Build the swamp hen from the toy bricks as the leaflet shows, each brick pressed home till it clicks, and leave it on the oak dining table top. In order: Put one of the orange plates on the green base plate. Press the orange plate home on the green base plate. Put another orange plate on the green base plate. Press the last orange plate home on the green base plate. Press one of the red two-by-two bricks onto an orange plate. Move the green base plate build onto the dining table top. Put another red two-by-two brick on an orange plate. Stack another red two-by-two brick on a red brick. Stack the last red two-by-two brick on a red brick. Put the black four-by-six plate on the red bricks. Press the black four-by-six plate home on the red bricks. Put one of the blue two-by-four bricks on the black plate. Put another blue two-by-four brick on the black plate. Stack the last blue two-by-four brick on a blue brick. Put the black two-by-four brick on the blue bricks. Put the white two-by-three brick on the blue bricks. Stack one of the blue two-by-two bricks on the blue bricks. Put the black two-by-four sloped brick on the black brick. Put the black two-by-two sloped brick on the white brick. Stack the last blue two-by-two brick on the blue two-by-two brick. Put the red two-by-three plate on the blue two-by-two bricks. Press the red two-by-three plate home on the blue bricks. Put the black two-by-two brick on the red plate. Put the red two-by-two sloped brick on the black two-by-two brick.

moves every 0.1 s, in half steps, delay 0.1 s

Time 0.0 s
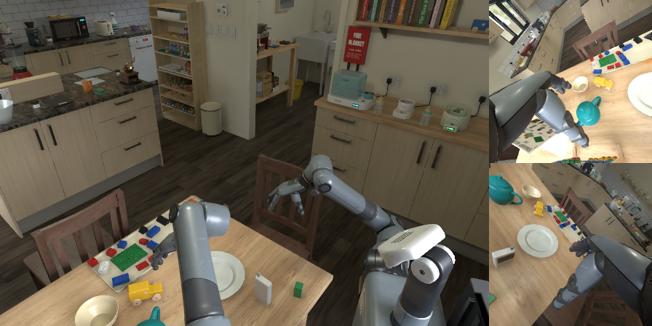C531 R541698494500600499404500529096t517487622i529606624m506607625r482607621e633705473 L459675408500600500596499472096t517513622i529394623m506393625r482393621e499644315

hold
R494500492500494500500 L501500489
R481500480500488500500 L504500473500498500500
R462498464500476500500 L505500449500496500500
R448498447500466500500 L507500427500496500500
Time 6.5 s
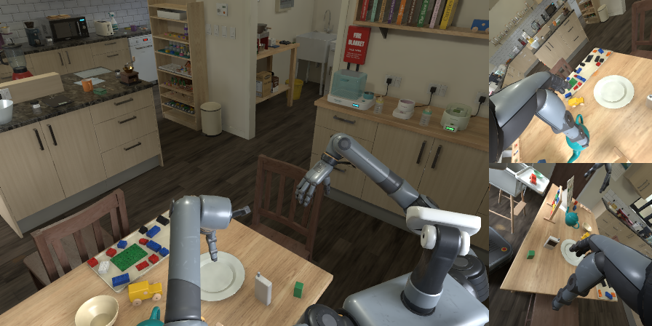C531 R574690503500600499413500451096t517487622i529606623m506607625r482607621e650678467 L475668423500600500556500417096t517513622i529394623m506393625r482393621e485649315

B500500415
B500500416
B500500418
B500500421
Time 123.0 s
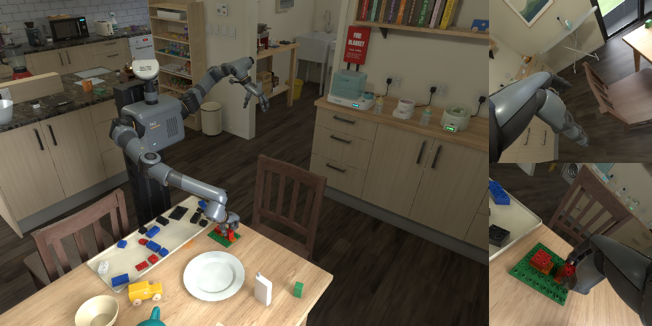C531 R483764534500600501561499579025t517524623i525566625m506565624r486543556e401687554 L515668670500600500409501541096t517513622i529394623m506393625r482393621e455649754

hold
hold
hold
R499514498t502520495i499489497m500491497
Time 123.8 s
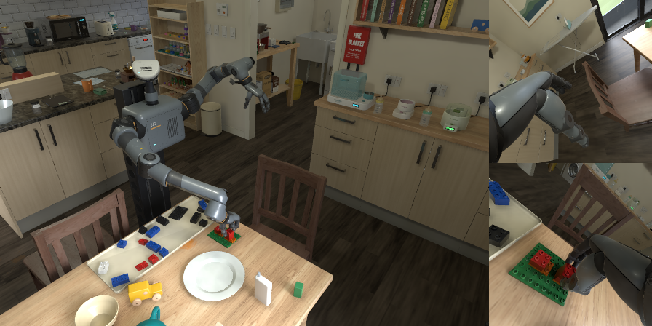C531 R484764534499600501561500579029t516521624i525567625m506566624r486543556e400686552 L516669669500600500409500541096t517513622i529394623m506393625r482393621e455649754

R500496503t500498500i500502500m500502500
R500482503t500496500i501508500m500506500r500498504
R497464500t500498500i501505500r500499505e487472482
R485446492t500497500i501507500m500507500r500500506
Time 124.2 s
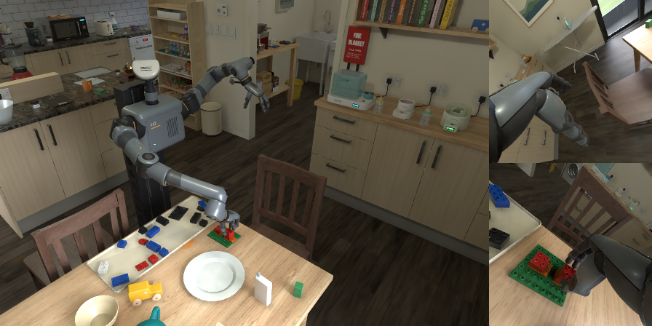C531 R483762534500600501561499579037t516518623i526572625m506571624r487542558e399686551 L516668669500600500409500541096t517513622i529394623m506393625r482393621e455649754

R469438484r500499506
R439458473t500499500
R414484462501498502500r500498504e421474459
R403500455501498502500
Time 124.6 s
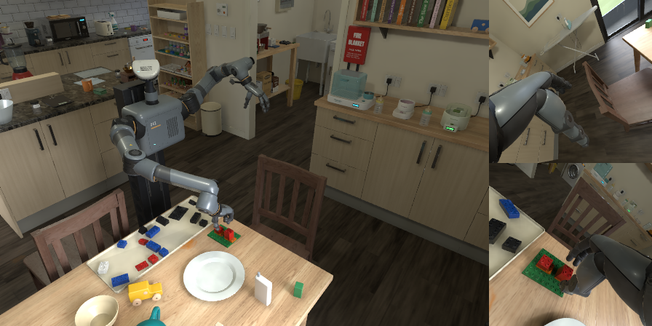C531 R474752530500600501561500579043t516517623i526577625m506576624r487541565e388678543 L516668669500600500409500541096t517513622i529394623m506393625r482393621e455649754

R405502454
R406504456
R405506457e430488485 Le500500500
R405510457500498500500e436486488
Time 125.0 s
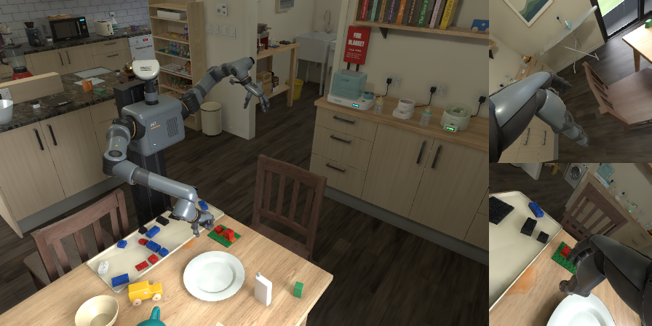C531 R453752520500600501561499579044t516517623i526577625m506576624r487540566e370675537 L516668669500600500409500541096t517513622i529394623m506393625r482393621e455649754

R406514456
R406516456
R408518454
R406520456500498500500
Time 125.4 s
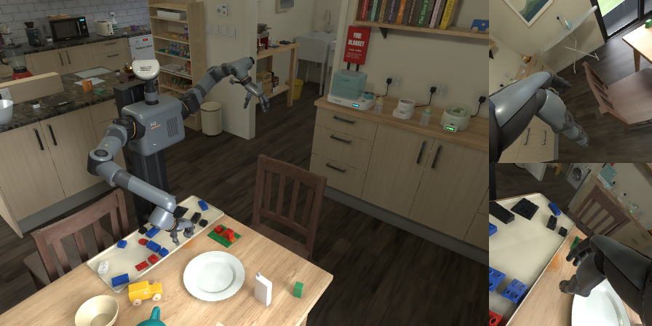C531 R432755510500600501560499580044t516517623i526577625m506576624r487540566e356673535 L516668669500600500409500541096t517513622i529394623m506393625r482393621e455649754

R409520456e462500501
R416518461e470496501
R427516465
R444512473498500501500
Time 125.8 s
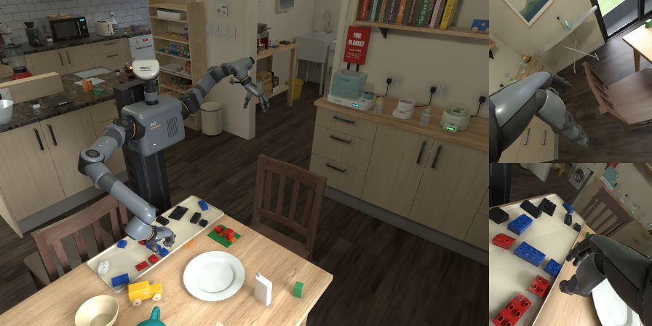C531 R413759502500600501560499580044t516517623i526577625m506576624r487540566e347673536 L516668669500600500409500541096t517513622i529394623m506393625r482393621e455649754

R465508482
R482504494
hold
hold
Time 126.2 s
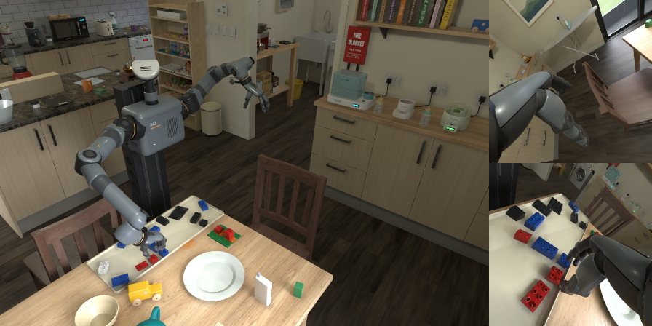C531 R406761498500600500560500580044t516517623i526577625m506576624r487540566e344674536 L516668669500600500409500541096t517513622i529394623m506393625r482393621e455649754

hold
R500500500500494500500
R500500500500488500500
R500500500500482500500
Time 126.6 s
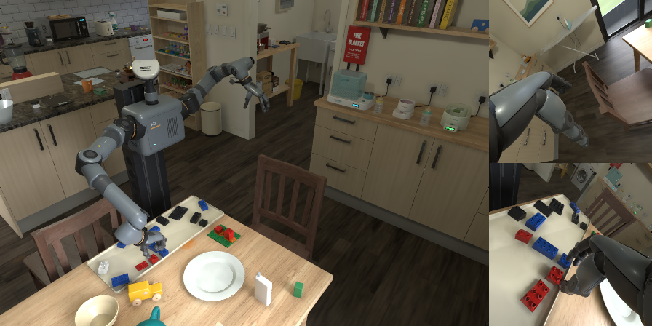C531 R406761499500600500557500582044t516517623i526577625m506576624r487540566e344674536 L516668669500600500409500541096t517513622i529394623m506393625r482393621e455649754

R500500500500472500500
R500500503500458500500
R498500504500446500500
R498500504500438500500e547510500
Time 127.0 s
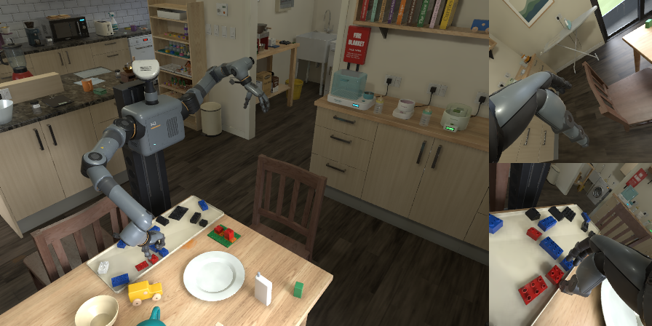C531 R406761499500600500534500594044t516517623i526577625m506576624r487540566e349676536 L516668669500600500409500541096t517513622i529394623m506393625r482393621e455649754

R498500504500434500500
R498500504500434500500
R497500505498434501500
R497500505498434501500e524494504
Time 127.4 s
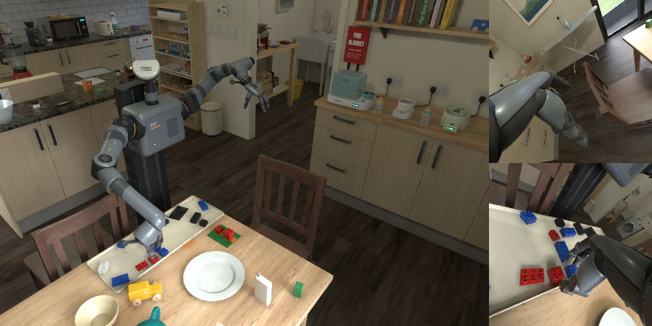C531 R406761500500600501486500599044t516517623i526577625m506576624r487540566e359679536 L516668669500600500409500541096t517513622i529394623m506393625r482393621e455649754

R497500505500434500500
R498500504500436500500
R498500504500438500500
R498500504498448501500
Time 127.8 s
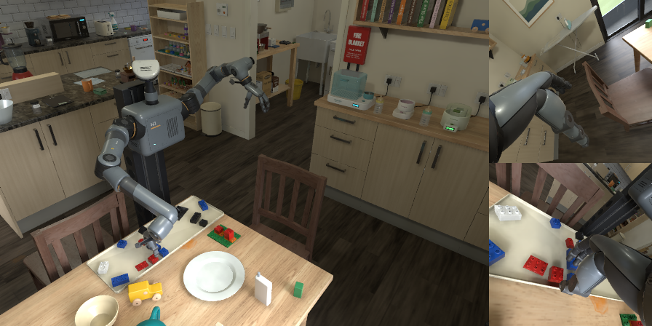C531 R405760501500600500440500580044t516517623i526577625m506576624r487540566e363678536 L516668669500600500409500541096t517513622i529394623m506393625r482393621e455649754

R497500503498460501500
R498500501500476500500
R500500500500488500500
R500500500500494500500
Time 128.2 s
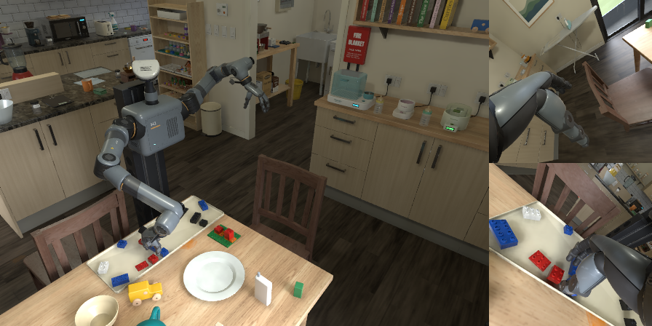C531 R405760501500600500422500562044t516517623i526577625m506576624r487540566e362677536 L516668669500600500409500541096t517513622i529394623m506393625r482393621e455649754

R498500501500494500500
R498500501
hold
hold
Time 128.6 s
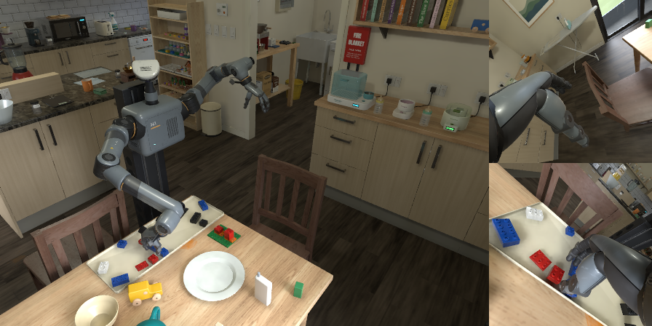C531 R405760501500600500420500559044t516517623i526577625m506576624r487540566e362677536 L516668669500600500409500541096t517513622i529394623m506393625r482393621e455649754

R493512495
R488524489499502498500e503506500
R490532490e508506501
R496530495e510512502
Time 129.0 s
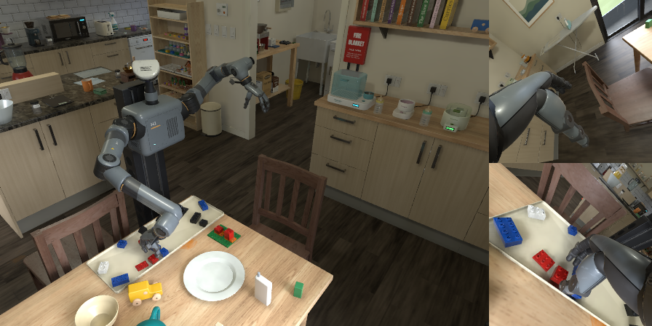C531 R403764500500600500420500560044t516517623i526577625m506576624r487540566e362678536 L516668669500600500409500541096t517513622i529394623m506393625r482393621e455649754

R500524500
R500516500
R500510500
R498506501
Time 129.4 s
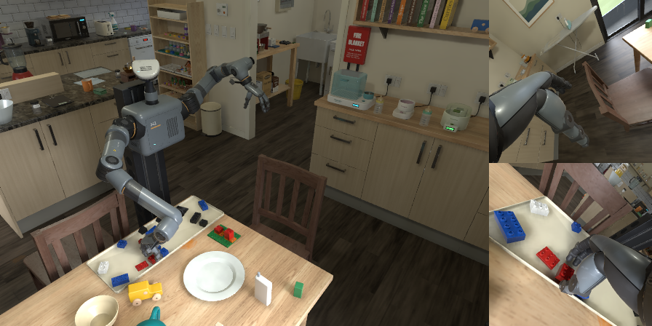C531 R403769500500600500420500560044t516517623i526577625m506576624r487540566e364680536 L516668669500600500409500541096t517513622i529394623m506393625r482393621e455649754

R495502504
R492500506
R491504508
R491506508
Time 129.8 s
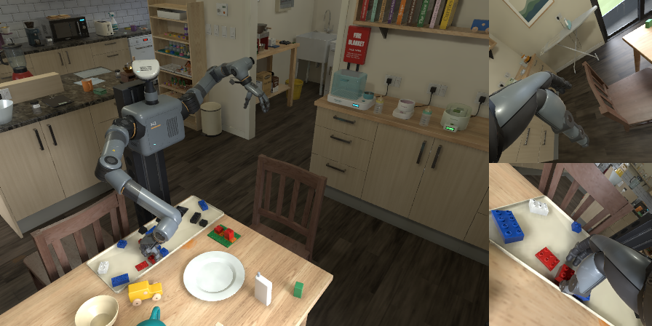C531 R402769501500600499420501560044t516517623i526577625m506576624r487540566e363681536 L516668669500600500409500541096t517513622i529394623m506393625r482393621e455649754

R493506504
R497504503t501503501i500497500m500498501
R500504500t501505501i499494500m500496501
Rt500505500m500495500
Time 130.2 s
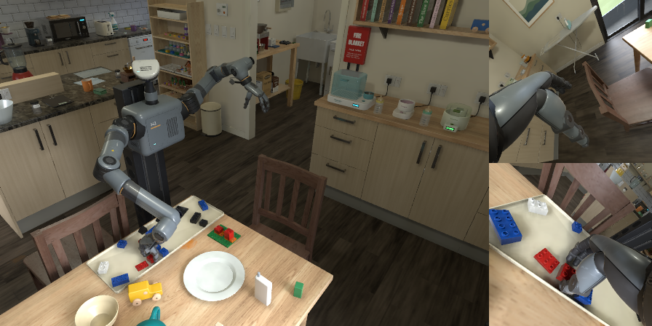C531 R401770501500600500420501560041t517518624i526575625m506575625r487540566e361681536 L516668669500600500409500541096t517513622i529394623m506393625r482393621e455649754

R500502500t500506500i499494500m500494500
Rt500506500i499494500m500494500
Ri499494500m500495500
Rt500501500i500498500m500499500
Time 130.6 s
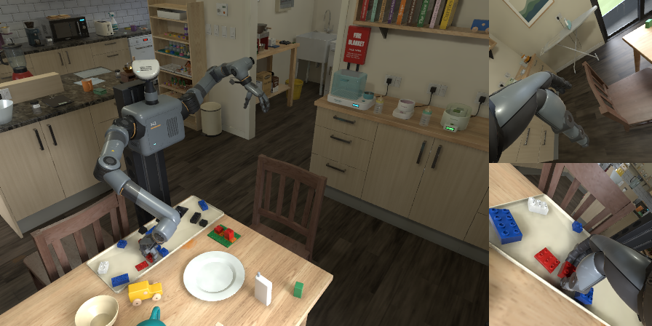C531 R401771501500600500420501560029t517523624i525569625m506569625r487540566e361681536 L516668669500600500409500541096t517513622i529394623m506393625r482393621e455649754

Rt501515496i499492498m500493497r500500499
Rt503530489i499486495m500487494r500500497
R500496500t505540483i498480493m500481492
R500490500m500482492r500500497
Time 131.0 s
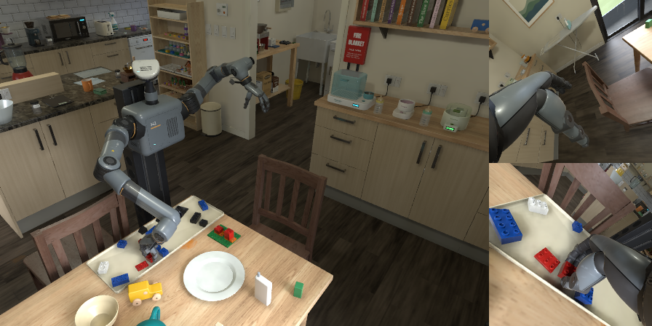C531 R401771501500600500420501560026t516525623i525567625m506568624r487540565e361681536 L516668669500600500409500541096t517513622i529394623m506393625r482393621e455649754

R500480500t505538484i498478493m500480492r500500497
R500472500r500500497
R500464500r500500497
R500462500
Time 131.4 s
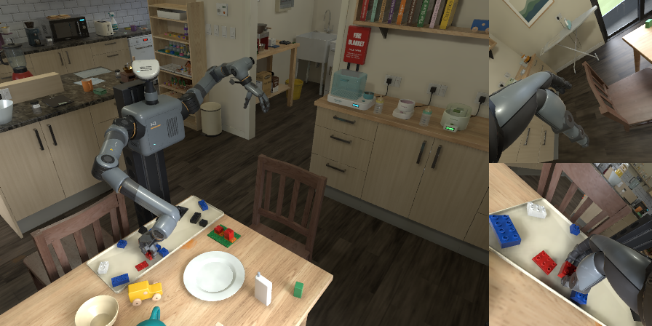C531 R401766501500600499420501560025t516526623i525567625m506568625r487540561e360679536 L516668669500600500409500541096t517513622i529394623m506393625r482393621e455649754

R498474501i498479492r500501497
hold
R500500500
Rr500501499
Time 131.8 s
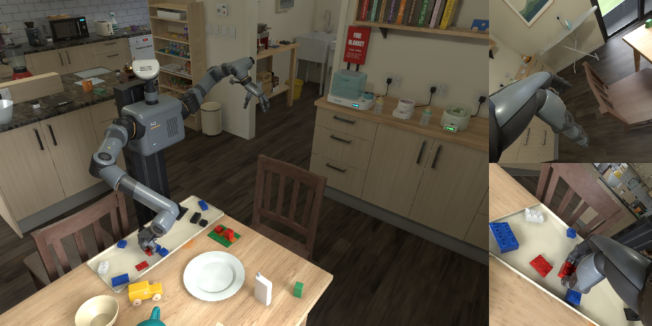C531 R401762502500600500420501560025t516526623i525567625m506567625r487541558e358676535 L516668669500600500409500541096t517513622i529394623m506393625r482393621e455649754

R503500500
R515496508500510500500
R531492519500522500500r500501499
R552488532500534500500
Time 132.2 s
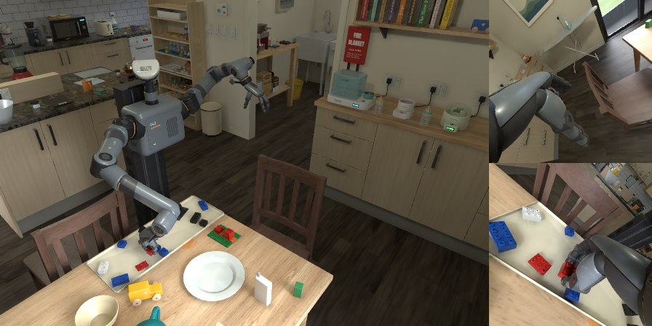C531 R403761503500600500423501564025t516526623i525567625m506567625r487542557e359676535 L516668669500600500409500541096t517513622i529394623m506393625r482393621e455649754

R570484543500546500500e534496503
R583480550501554502500
R589478554500558500500
R589480554500562500500
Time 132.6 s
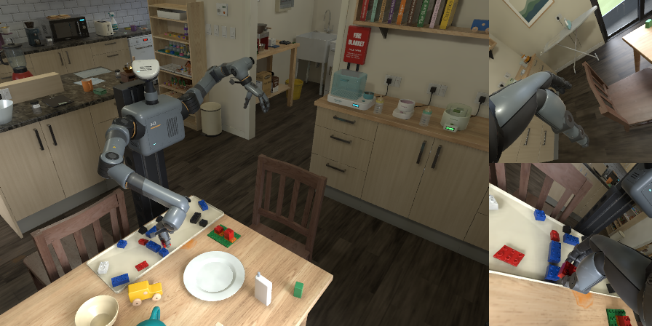C531 R419758512500600499451500587025t516526623i525567625m506567625r486543556e366676536 L516668669500600500409500541096t517513622i529394623m506393625r482393621e455649754

R589480554500562500500
R590484555502562499500e518494503
R590486555502562499500e513490503
R590490555500560500500e513496503
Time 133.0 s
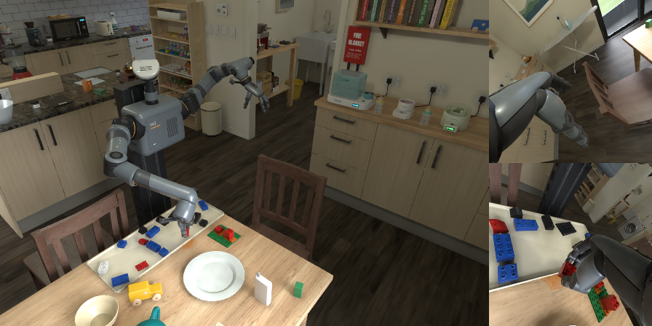C531 R439754524499600499495500600025t516526623i525567625m506567625r486543556e371676537 L516668669500600500409500541096t517513622i529394623m506393625r482393621e454649754

R591494557499560498500e510496502
R593498556500560497500e510492502
R589500554500560497500e513490503
R579502549500556500500
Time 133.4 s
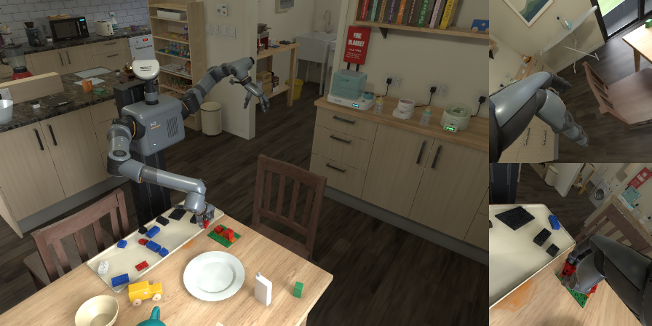C531 R458753536499600500539501592025t516526623i525567625m506567625r486543556e374675538 L516669669500600500409500541096t517513622i529394623m506393625r482393621e455649754

R564502540499550498500
R539514525499530498500
R520522512500510497500
R507520502
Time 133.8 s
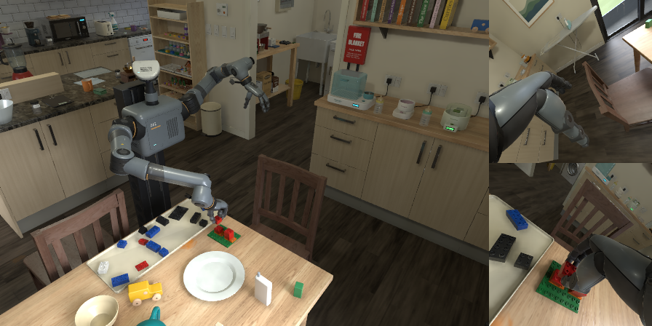C531 R470755543498600500564501577025t516526623i525567625m506567625r486543556e377674539 L516668669500600500409500541096t517513622i529394623m506393625r482393621e455650754

hold
hold
Rt506539483
hold
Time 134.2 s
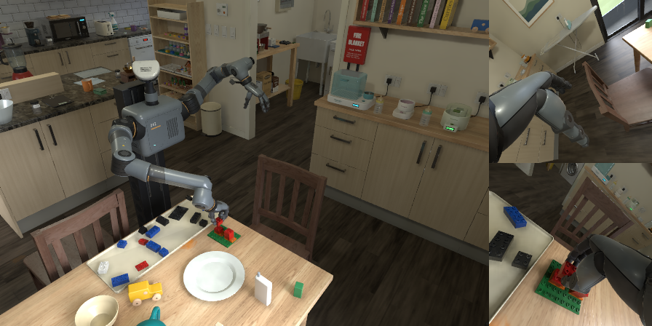C531 R471756543499600500564500577025t516526623i525567625m506567625r486543556e378676539 L516668669500600500409500541096t517513622i529394623m506393625r482393621e455650754

hold
R502508499500498500500
R502514499
R502516499500498500500
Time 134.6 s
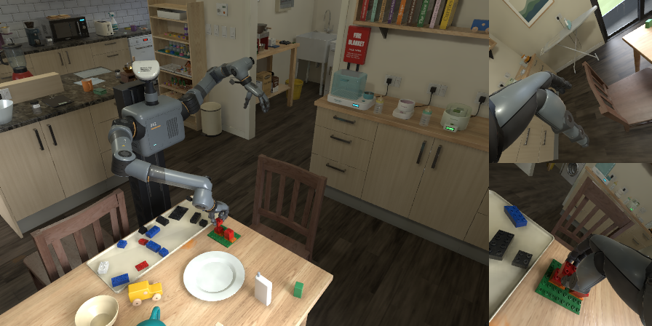C531 R471758543499600500563500577025t516526623i525567625m506567625r486543556e378676539 L516668669500600500409500541096t517513622i529394623m506393625r482393621e455650754

R500516500
R500518500
R500520500
R500516500
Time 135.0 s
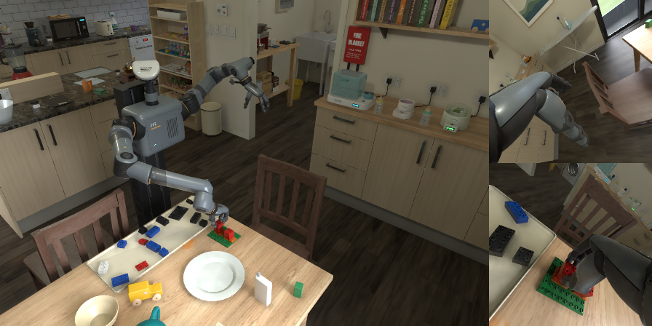C531 R471761543499600500563500578025t516526623i525567625m506567625r486543556e380679540 L516668669500600500409500541096t517513622i529394623m506393625r482393621e455650754

R500510500
R500504500
hold
hold
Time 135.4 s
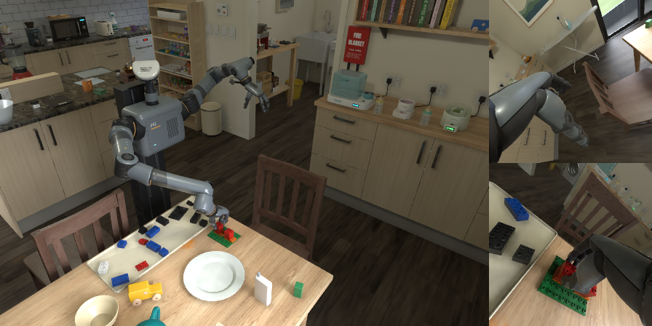C531 R471763543499600500563500578025t516526623i525567625m506567625r486543556e380680540 L516668669500600500409500541096t517513622i529394623m506393625r482393621e455650754

R500502500
R500504500
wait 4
Rt507538484m500481492
R500502500
hold
R500504500
R500506500
R500510500e503498503
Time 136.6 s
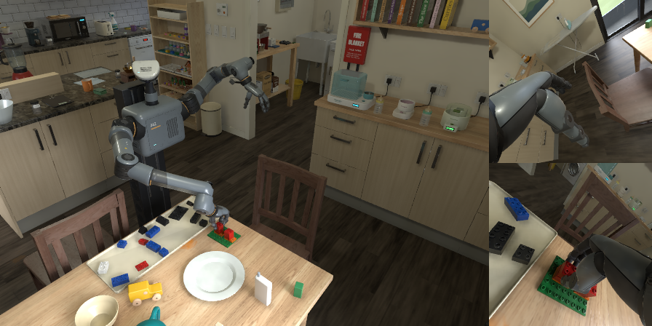C531 R471764543499600500563500578025t517526624i525567625m506567625r486543556e380680540 L516668669500600500409500541096t517513622i529394623m506393625r482393621e455650754

R500518500e508502504
R500524500
R500528500
R500530500
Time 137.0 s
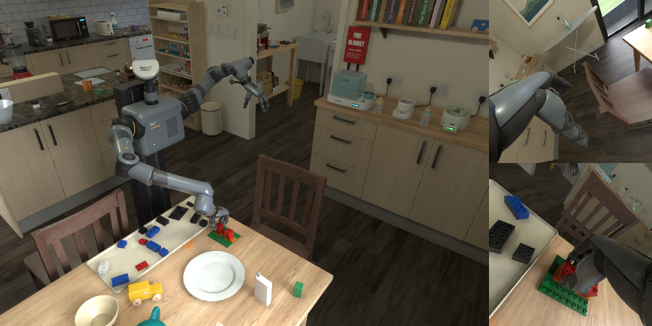C531 R472765543500600500563500578025t517525624i525567625m506567624r486543556e381680541 L515668670500600500409500541096t517513622i529394623m506393625r482393621e455649754

R500532500t504538484i498480493
hold
hold
R499514498t503530490i499485496m500487495
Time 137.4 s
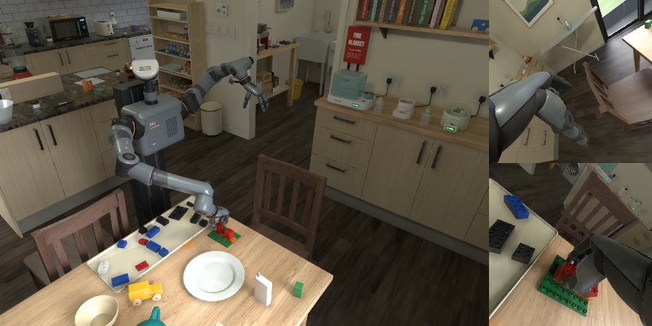C531 R472765543500600500563500578025t517525623i525566624m506566624r486543556e381681541 L515668670501600500409501541096t517513622i529394623m506393625r482393621e455649754

R499502498t501511498i500495499m500495499
R499500498t500499500i500501500m500501500
Rt500499500
Rt500499500i500502500m500502500
